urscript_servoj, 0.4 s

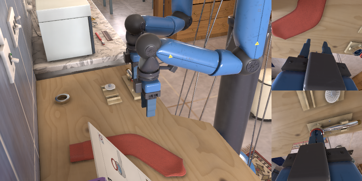R joints -33 -8 117 -1 -109 33, 341 -70 84, 0 0 -100, 0 -100 0, 8. L joints -7 -11 122 1 -110 7, 367 163 100, 0 0 -100, 0 -100 0, 43. Torso joints 740. Base. Camera 587 830 636, -22 -81 -55, -96 27 -2
servoj([-0.5802, -0.1394, 2.0391, -0.0246, -1.8987, 0.5726]) # right
rq_move(233) # right
servoj([-0.1246, -0.1927, 2.1267, 0.0140, -1.9183, 0.1297]) # left
rq_move(137) # left
set_torso([0.740])
set_base([0.000, 0.000, 0.0000])

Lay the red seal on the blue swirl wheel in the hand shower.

servoj([-0.5869, -0.1518, 2.0405, -0.0219, -1.8905, 0.5801]) # right
rq_move(228) # right
set_base([0.000, 0.000, -0.0001])
